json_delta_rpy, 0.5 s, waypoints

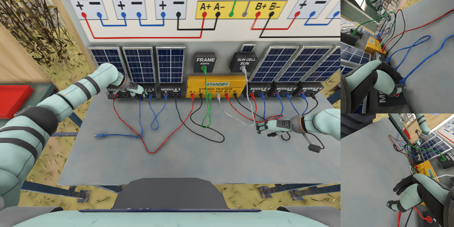R 350 -411 86, 13 -6 -99, 42 91 0, 26, tips 13 20 105, 18 58 105, 3 59 106. L 554 153 82, 18 1 -98, -3 100 0, 9, tips 14 -27 104, 18 -48 106, 4 -49 105. Base. Head 0 54. Camera 72 -2 632, 57 0 -82, 0 -100 0

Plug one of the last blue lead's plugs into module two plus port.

{"right": {"position": {"x": 0.5, "y": 0.4, "z": -0.2}, "rotation": {"roll": -0.3, "pitch": -0.1, "yaw": 0.0}, "thumb": {"thumb_x": 0.2, "thumb_y": 0.9, "thumb_z": -0.4}, "index": {"index_x": 0.7, "index_y": 0.2, "index_z": -0.1}, "middle": {"middle_x": 0.8, "middle_y": -0.1, "middle_z": 0.0}}, "left": {"position": {"x": 1.9, "y": 1.9, "z": -0.4}, "grip": 0.00, "thumb": {"thumb_x": 0.0, "thumb_y": -19.2, "thumb_z": -7.0}, "index": {"index_x": -1.5, "index_y": 13.3, "index_z": -5.4}, "middle": {"middle_x": 0.0, "middle_y": 5.0, "middle_z": -2.0}}, "base": {"forward": 0.1, "left": 0.8, "turn_left": 0.0}}
